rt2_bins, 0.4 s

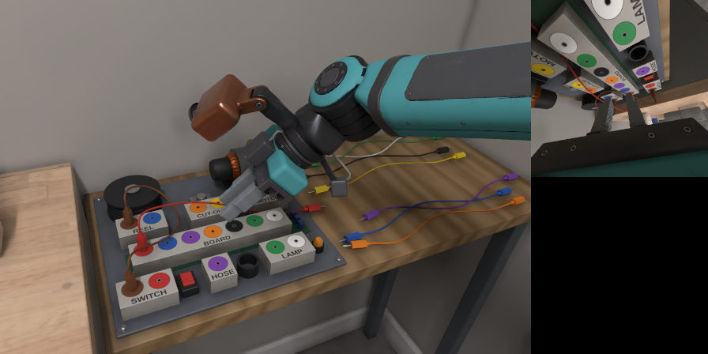R 513 356 88, 6 68 -73, -100 8 -1, 24. Camera 52 408 461, 80 -18 -57, -18 -98 5

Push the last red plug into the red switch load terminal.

0 161 64 126 36 131 166 199
